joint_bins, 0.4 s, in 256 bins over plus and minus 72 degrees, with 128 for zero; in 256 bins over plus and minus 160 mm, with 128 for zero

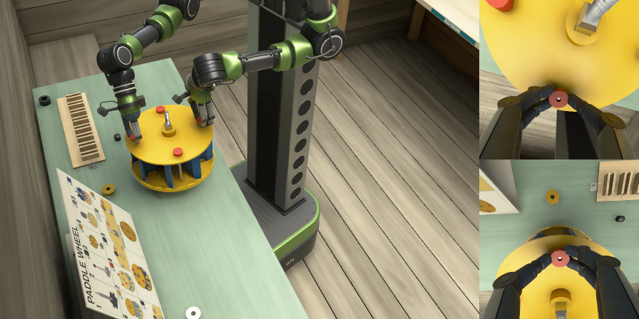R joints -24 8 89 31 -72 127, 493 23 191, -1 -1 -100, -27 -96 2, 18, tips 0 -18 144, 12 16 145, -12 17 146. L joints -15 -22 118 39 -89 99, 304 89 190, 0 0 -100, -13 -99 0, 19, tips 0 19 145, 12 -16 146, -12 -17 146. Torso joints 816. Base. Camera 978 1082 1230, -45 -54 -71, -77 64 -1

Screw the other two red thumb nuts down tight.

124 125 131 108 138 162 7 128 118 131 128 135 130 128 136 130 127 133 124 127 111 110 10 128 136 131 128 124 130 128 122 130 128 128 128 128
